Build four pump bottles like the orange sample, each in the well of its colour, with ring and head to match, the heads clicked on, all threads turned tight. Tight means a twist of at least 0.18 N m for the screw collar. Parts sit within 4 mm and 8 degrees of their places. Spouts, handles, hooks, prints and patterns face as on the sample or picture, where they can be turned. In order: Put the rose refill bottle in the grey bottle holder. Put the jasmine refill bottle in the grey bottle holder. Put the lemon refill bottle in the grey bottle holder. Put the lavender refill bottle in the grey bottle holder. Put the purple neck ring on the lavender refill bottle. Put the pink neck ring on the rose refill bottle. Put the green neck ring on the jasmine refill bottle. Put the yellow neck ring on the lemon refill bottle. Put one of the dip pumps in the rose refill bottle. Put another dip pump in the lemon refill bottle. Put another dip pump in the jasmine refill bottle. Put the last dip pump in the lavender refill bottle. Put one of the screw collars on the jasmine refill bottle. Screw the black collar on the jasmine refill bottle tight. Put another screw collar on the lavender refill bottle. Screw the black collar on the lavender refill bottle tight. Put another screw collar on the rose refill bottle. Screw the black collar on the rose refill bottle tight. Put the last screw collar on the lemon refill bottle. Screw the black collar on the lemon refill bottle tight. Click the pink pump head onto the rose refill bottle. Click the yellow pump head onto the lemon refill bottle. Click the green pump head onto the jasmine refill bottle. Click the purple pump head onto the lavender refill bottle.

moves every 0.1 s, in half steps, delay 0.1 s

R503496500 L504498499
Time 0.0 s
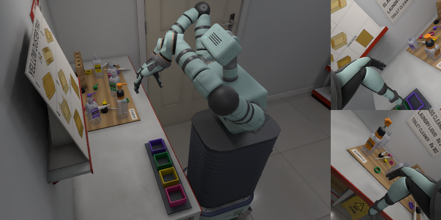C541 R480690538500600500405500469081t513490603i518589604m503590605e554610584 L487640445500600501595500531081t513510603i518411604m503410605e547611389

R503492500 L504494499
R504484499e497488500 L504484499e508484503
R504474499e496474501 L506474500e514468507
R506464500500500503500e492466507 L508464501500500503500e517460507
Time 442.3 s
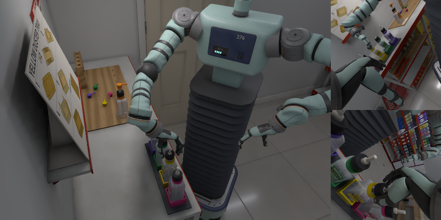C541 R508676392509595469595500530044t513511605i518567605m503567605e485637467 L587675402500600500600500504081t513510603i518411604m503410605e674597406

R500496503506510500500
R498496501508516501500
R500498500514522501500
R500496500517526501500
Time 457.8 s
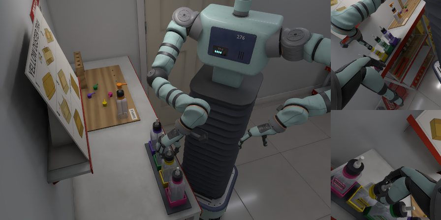C541 R507677391500600500403500474030t513517605i518560605m503559605e495641463 L587675402500600500600500504081t513510603i518411604m503410605e674597406

R500498503500498500500t500499500i500501500
R500498503500494500500t500498500i500502500m499502500
R497496503500480500500t500497500i500502500m500503500
R497496503500460500500t500497500i500503500m500504500
R500498503500438500500t500496500i500505500m500505500e442484524
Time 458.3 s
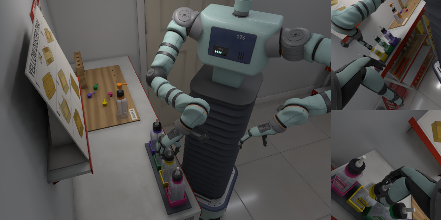C541 R507677391500600500406500467034t512515605i518562606m503561605e493640464 L587675402500600500600500504081t513510603i518411604m503410605e674597406

R500498503499418498500m500504500
R498496504500408497500i499502500
R500496503502404499500t501500500
R500496503499404498500
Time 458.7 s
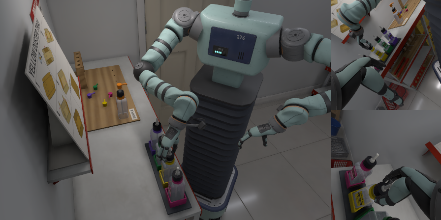C541 R507677391500600501440500420042t512512605i518567606m503566605e479637472 L587675402500600500600500504081t513510603i518411604m503410605e674597406

R500496503499404498500
R500496503500406497500
R498496501500408497500
R500496500500410497500
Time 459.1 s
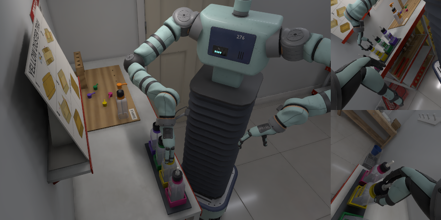C541 R507677391499600501509501400041t513512605i517566606m503566605e470632479 L587675402500600500600500504081t513510603i518411604m503410605e674597406

R500496500499412498500
R498496501499408498500
R500496503500404500500
R503496503499410498500
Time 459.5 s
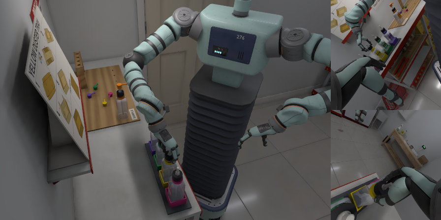C541 R507677391499600501570501429041t513512605i517566606m503566605e471630476 L587675402500600500600500504081t513510603i518411604m503410605e674597406

R504496505499422498500
R503496503500446500500
R503496503500476500500
hold
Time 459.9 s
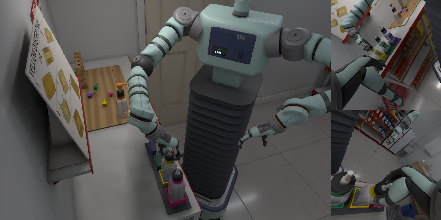C541 R508677390500600500598500479041t513512605i517566606m503566605e481628465 L587675401500600500600500504081t513510603i518411604m503410605e674597406

R498496504
hold
Rt500505500i500494500m500495500
hold
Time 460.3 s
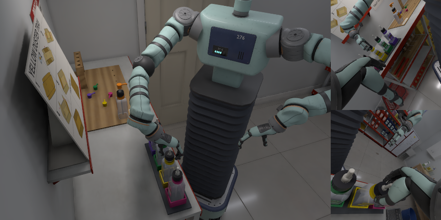C541 R508677391500600500598500481041t513512605i517566606m503566605e482628464 L587675402500600500600500504081t513510603i518411604m503410605e674597406

R500498503501502502500t500505500i500494500m500495500
Rt500505499i500496499m500498500
R498496504500504500500t500514497i500490498m501496499
R498496504499506498500t501521494i500485496m501494498
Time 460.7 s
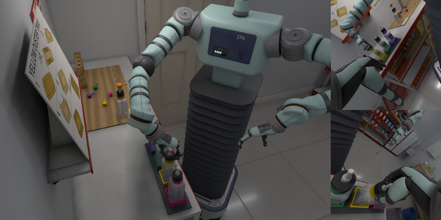C541 R508677390500600501598501481032t513517605i517561606m503561605e482628464 L587675401500600500600500504081t513510603i518411604m503410605e674597406

R498498504500520500500t501519495i500486496
R498498504498542501500t502516496i500487497
R498498504498566501500t502513497i499489497m500496499
R498496504500586500500t503510498i499491498m500497499
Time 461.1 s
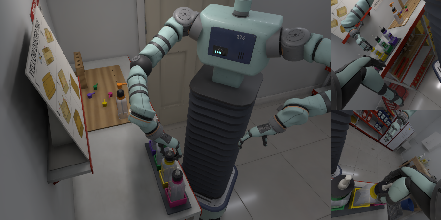C541 R508677391499600500593501463028t511519604i518560605m504559605e477629469 L587675401500600500600500504081t513510603i518411604m503410605e674597406

R498496504499594498500t503507499i499493499m500498500
R500498503499592498500t503506499i499495499m500499500
R500498503499590498500t503505499
R498498501500590500500t503504499i499496499m499500500
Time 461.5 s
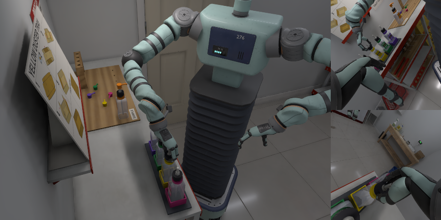C541 R507677391499600501549501413029t512518604i518560606m504559605e468629478 L587675402500600500600500504081t513510603i518411604m503410605e674597406

R498498501500592500500e518516490
R498498501500598500500t502505499i500495499
R498496501500600500500t501509499i500493499m500498500
R500498503500602503500t502512498i500491498m501497499
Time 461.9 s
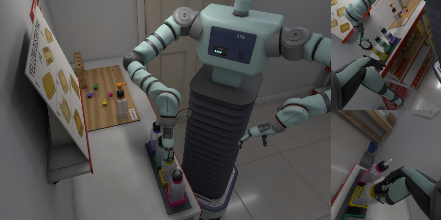C541 R507677391501600501480501402030t514518604i517560605m503559605e471631476 L587675402500600500600500504081t513510603i518411604m503410605e674596406

R498498504500602503500t502513498i500490498
R497496503501600502500t502511498i499492498
R500496503501594502500t502508499i499493499m500499500e577510451
R500498503501582502500t502506499i499495499
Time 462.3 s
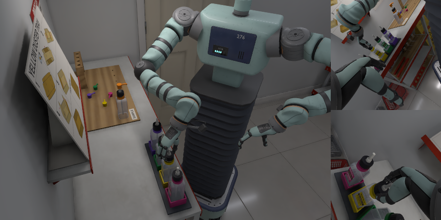C541 R507677391501600500417501444028t513518604i518560605m504559605e484636467 L587675402500600500600500504081t513510603i518411604m503410605e674596406

R498498504501558502500t502504499m499500500
R500498506501526502500t501504499i500496499
Rt501503500m500501500
Rt501504500
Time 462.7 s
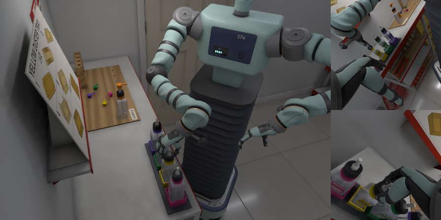C541 R507677391501600500401501483029t514517604i518560605m503559605e495636461 L587675401500600500600500504081t513510603i518411604m503410605e674596406

Rt501508499i500494499m501499500
Rt501509498
Rt501504500i500497500m500499500
Rt500499500i499500500m499500500
R500496503500498500500t500498500i500501500m499502500
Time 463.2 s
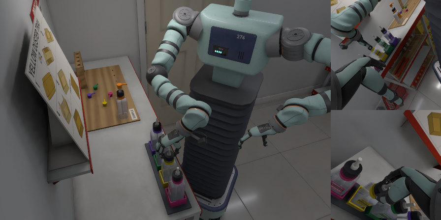C541 R507677391500600500401500483030t513518605i518560606m504559605e495636461 L587675402500600500600500504081t513510603i518411604m503410605e674596406

R498496504500494500500t500498500i500502500m500503500
R498498504500482500500t500497500i500502500m500504500
R498498504500462500500t500497500i500503500
R498496504500440500500t500496500i500504500m500504500
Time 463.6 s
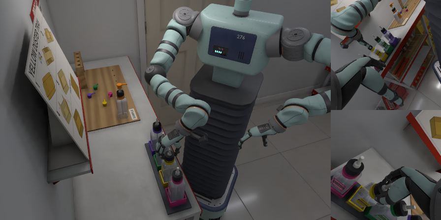C541 R507677391500600501404500473035t513515605i518562606m503562605e493636462 L587675401500600500600500504081t513510603i518411604m503410605e674596406

R500496503500420500500
R498498501499410498500t500499500e429482541
R497498503499406498500
R500496503500406497500m500501500
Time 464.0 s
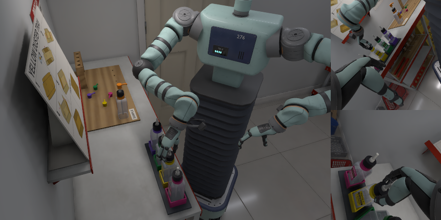C541 R507678391500600500437500422041t513512605i518566606m503565605e480634469 L587675402500600500600500504081t513510603i518411604m503410605e674596406

R500496503500406497500
R500496503499408498500
R498496501499410498500
R498496501500412497500
